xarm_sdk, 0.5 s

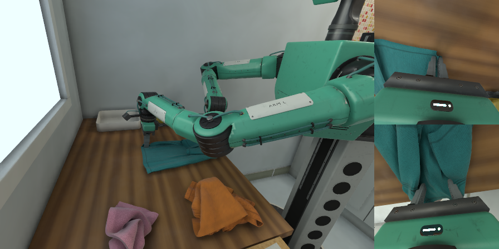R 410 -54 795, 0 -1 -100, 40 -92 1, 57. L 705 -16 795, 6 2 -100, 39 -92 1, 6. Base. Camera 507 682 1227, 3 -91 -41, -99 -6 8
right.set_servo_cartesian([410.0, -54.4, 795.0, 179.5, 0.2, 23.3])
right.set_gripper_position(441)
left.set_servo_cartesian([705.4, -16.1, 794.7, 179.6, -3.7, 23.3])
left.set_gripper_position(49)
base.move(0.0, 0.0, 0.0)

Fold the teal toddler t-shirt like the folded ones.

right.set_servo_cartesian([409.6, -54.9, 791.3, 179.8, 0.5, 23.3])
left.set_servo_cartesian([705.1, -10.9, 798.6, 179.3, -3.8, 23.3])
left.set_gripper_position(59)
